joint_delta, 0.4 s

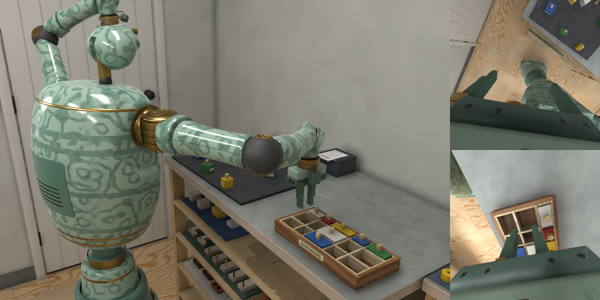R joints 101 91 -102 104 118 -98 -25, 373 -523 101, 1 0 -100, 93 -38 1, 29. L joints 168 51 -105 109 -94 143 -173, 287 239 485, 10 0 -100, 0 -100 0, 110. Torso joints 334. Base. Camera -637 -1042 680, 72 60 -34, 63 -77 -1

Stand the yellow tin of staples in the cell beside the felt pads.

R549342429536489538688500 L497502501503501497504500 T502 B500500500
